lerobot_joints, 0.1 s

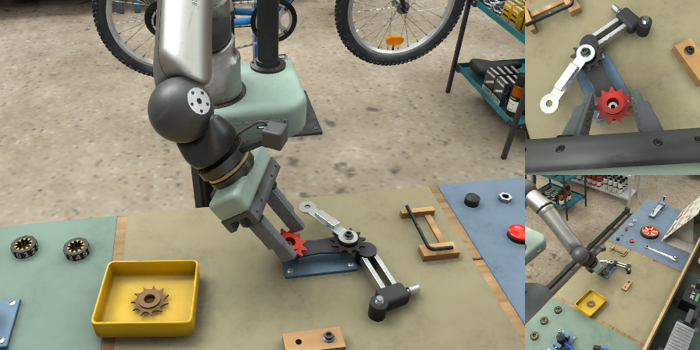R joints 1 32 -5 94 -130 -53 -104, 636 78 929, 23 56 -80, 92 -39 -1, 45. Torso joints 440. Base. Camera 1128 -21 1426, -78 10 -62, 13 99 -1
{"j1.pos": 1.2, "j2.pos": 32.5, "j3.pos": -5.1, "j4.pos": 94.2, "j5.pos": -129.7, "j6.pos": -53.4, "j7.pos": -103.7, "grip.pos": 41, "t1.pos": 439.6, "forward.pos": 0.0, "left.pos": 0.0, "turn_left.pos": 0.0}

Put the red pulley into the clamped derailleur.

{"j1.pos": 2.2, "j2.pos": 32.4, "j3.pos": -4.5, "j4.pos": 95.0, "j5.pos": -128.3, "j6.pos": -53.1, "j7.pos": -105.5, "grip.pos": 32, "t1.pos": 439.6, "forward.pos": 0.0, "left.pos": 0.2, "turn_left.pos": 0.0}
